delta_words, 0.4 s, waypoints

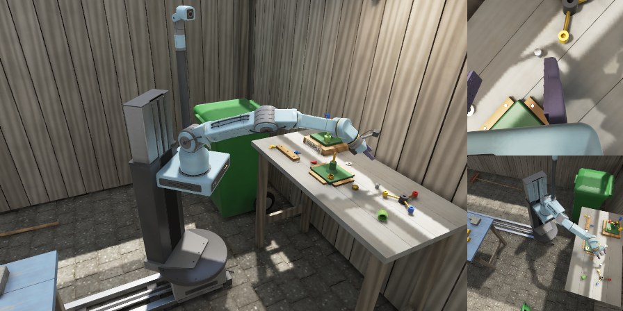R 604 651 1187, 75 64 -19, -25 0 -97, 72. Base. Camera 832, 0 48 88, 100 0 0

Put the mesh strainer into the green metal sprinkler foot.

R left 2 down 79 close 30 B500500500
